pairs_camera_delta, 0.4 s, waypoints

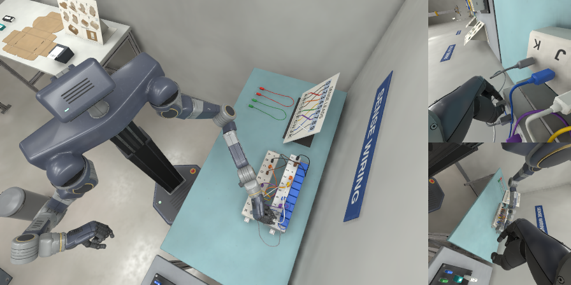R -392 359 856, 56 63 54, 58 -76 29, 14, tips 15 26 124, 15 68 125, 6 43 74, -10 40 66, -22 39 59. L 262 341 1039, 84 51 17, 44 -84 32, 0, tips 13 -40 123, 15 -61 126, 7 -45 62, -10 -43 56, -22 -42 51. Base. Camera 1222, -12 -43 -89

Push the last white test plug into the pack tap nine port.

R: position x=+1 y=-1 z=+0 rotation rx=+0.2 ry=+0.3 rz=+0.4 grip=-1 thumb thumb_x=+0 thumb_y=+0 thumb_z=+0 index index_x=+0 index_y=+0 index_z=+0 middle middle_x=+0 middle_y=+0 middle_z=-1 ring ring_x=+0 ring_y=+0 ring_z=+0 little little_x=+0 little_y=+0 little_z=+0 | L: position x=-1 y=+1 z=-1 rotation rx=+0.0 ry=-0.2 rz=-0.4 grip=+3 thumb thumb_x=+0 thumb_y=+4 thumb_z=+0 index index_x=-1 index_y=-4 index_z=+0 middle middle_x=+0 middle_y=+0 middle_z=+0 ring ring_x=+0 ring_y=+0 ring_z=+0 little little_x=+0 little_y=+1 little_z=+0 | base forward=+0 left=+0 turn_left=+0.1
